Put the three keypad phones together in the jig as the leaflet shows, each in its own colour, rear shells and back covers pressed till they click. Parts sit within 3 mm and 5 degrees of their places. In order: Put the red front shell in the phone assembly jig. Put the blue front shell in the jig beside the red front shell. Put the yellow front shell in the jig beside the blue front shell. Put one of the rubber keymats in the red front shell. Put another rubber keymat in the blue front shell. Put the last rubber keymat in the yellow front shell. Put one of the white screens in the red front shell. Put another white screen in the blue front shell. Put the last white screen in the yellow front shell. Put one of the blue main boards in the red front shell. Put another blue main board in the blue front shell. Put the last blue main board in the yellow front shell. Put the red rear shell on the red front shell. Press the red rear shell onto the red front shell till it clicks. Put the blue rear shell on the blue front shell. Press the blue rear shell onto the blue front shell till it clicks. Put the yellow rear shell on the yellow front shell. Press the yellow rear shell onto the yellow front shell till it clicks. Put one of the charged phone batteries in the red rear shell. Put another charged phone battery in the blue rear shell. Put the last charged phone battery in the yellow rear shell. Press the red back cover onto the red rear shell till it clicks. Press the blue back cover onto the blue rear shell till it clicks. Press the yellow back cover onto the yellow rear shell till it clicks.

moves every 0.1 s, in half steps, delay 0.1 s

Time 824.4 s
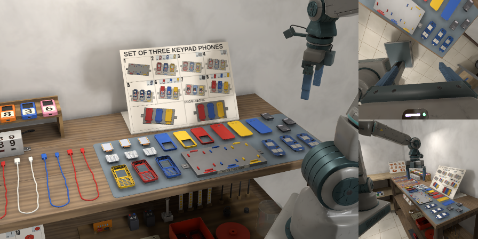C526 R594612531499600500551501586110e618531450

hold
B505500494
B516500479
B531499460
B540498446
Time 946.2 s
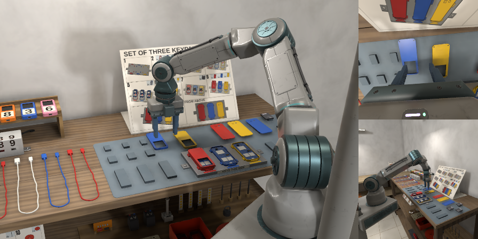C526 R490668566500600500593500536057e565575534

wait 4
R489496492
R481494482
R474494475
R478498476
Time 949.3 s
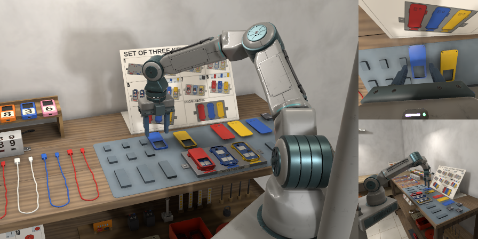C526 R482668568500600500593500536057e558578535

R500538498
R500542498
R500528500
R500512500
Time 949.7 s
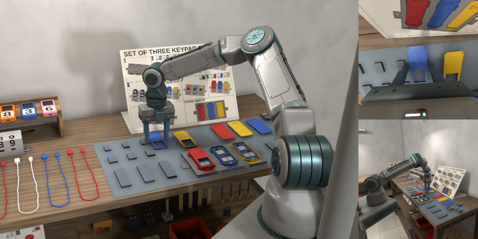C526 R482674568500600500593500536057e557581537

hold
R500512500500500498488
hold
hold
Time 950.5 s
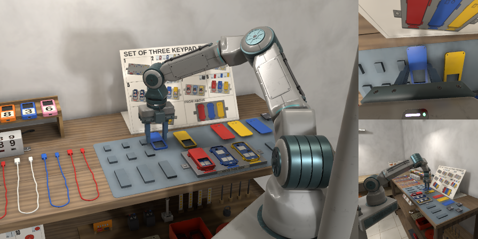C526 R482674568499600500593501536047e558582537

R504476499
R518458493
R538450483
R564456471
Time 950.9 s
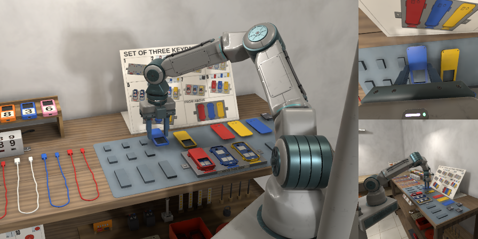C526 R484669567500600500593500536047e559579536

R581468460
R592480454
R594486453
R596494453
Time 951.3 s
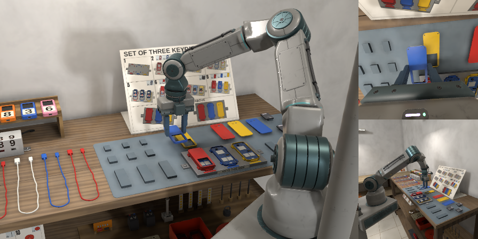C526 R500663559500600500593500536047e573568530

R596498453
R596502453
R594506455
R590510456500498500500
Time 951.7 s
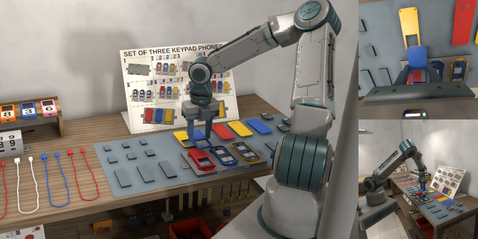C526 R520663550500600500593500536047e588559522

R581512460
R563514467
R545514478
R525512488
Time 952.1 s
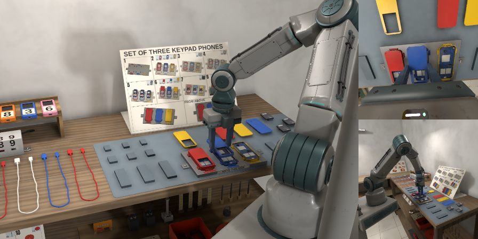C526 R535665542500600501593500537047e599554513

R511510496
hold
hold
hold
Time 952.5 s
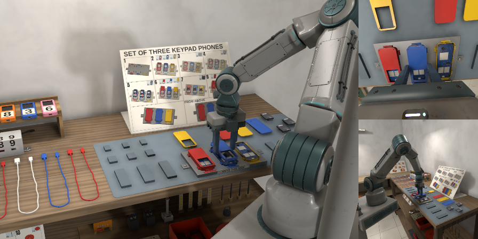C526 R537667541500600500593500537047e601554512

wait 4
R498508500
R498514500
R500516500
R500510500
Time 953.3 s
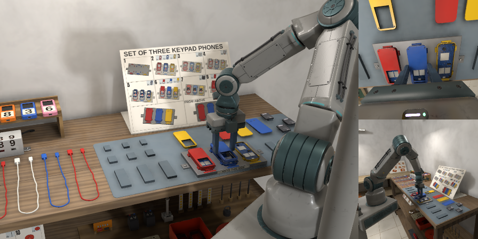C526 R537668541500600500593500537047e600555513

R500506500
R500502500500500500506
hold
hold
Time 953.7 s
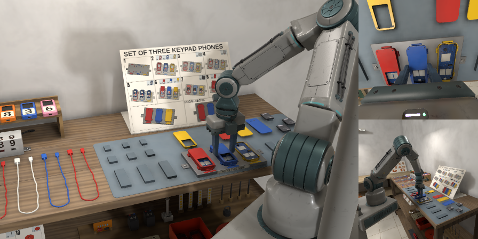C526 R537669541500600500593500537053e600556514

hold
R500502500
R500508500
R500514500
R500512500
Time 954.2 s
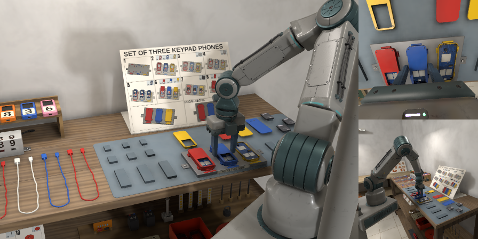C526 R537670541500600500593500537053e600556515

hold
hold
R500500500500500500492
hold
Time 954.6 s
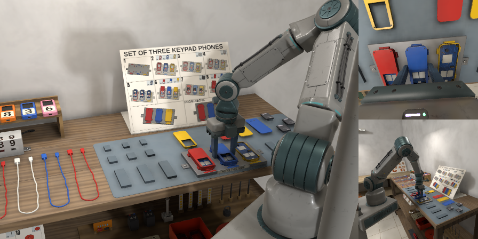C526 R537672541500600500593500537053e600557515

hold
hold
R500500500500500500506
hold
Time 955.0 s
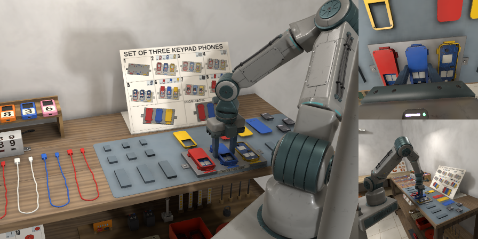C526 R537672541500600500593500537048e600557516

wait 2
R500496500
R500482500
R500468500
R500474500
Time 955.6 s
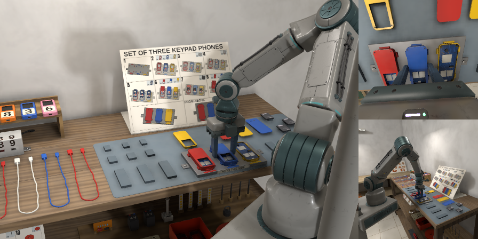C526 R537671541500600500593500537054e600556515

R500488500500500500460
R498500502
R497504504
R499508504
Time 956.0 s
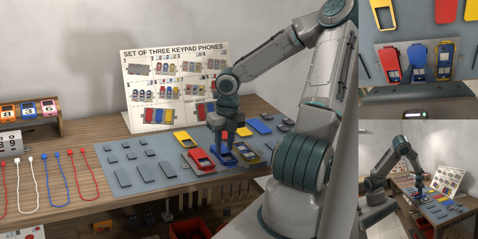C526 R537667541500600500593500537029e601555513

R500508502
R500510500
R500510498
R500512500
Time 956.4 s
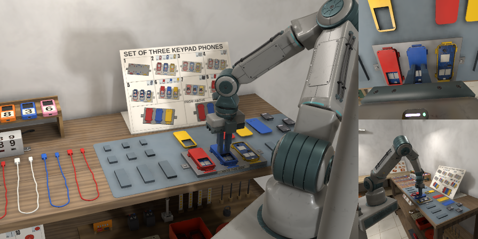C526 R536668542500600500593500537014e600556514

R500514500
R500520500
R500524500
R500528500
